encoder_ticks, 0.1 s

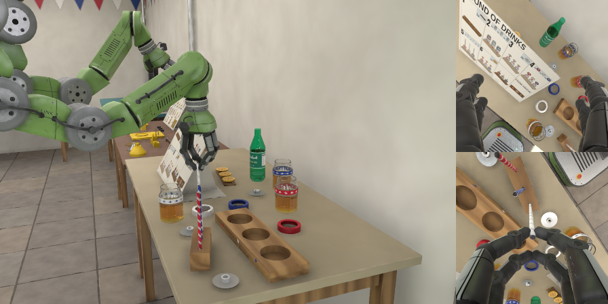R joints -19 7 48 62 122 149 -2, 537 -31 243, 5 7 -100, -78 63 0, 3, tips 19 -8 147, 18 10 147, -18 6 145, -18 -6 145. L joints 24 -8 75 72 133 137 -119, 551 382 415, 51 13 -85, 63 -73 26, 126, tips 18 74 147, 18 -74 147, -18 -74 147, -18 74 147. Torso joints 834. Base. Camera 274 -1036 543, 31 92 -25, 95 -33 -1
1836,2125,2598,2758,3432,3745,2023,3,19,-8,147,18,10,147,-18,6,145,-18,-6,145,2321,1955,2904,2872,3563,3612,698,126,18,74,147,18,-74,147,-18,-74,147,-18,74,147,834,0,0,2048

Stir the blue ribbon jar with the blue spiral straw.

1836,2127,2587,2762,3440,3736,2029,0,19,-2,144,17,0,143,-18,0,143,-18,0,143,2321,1955,2904,2872,3563,3612,698,126,18,74,147,18,-74,147,-18,-74,147,-18,74,147,834,0,0,2048
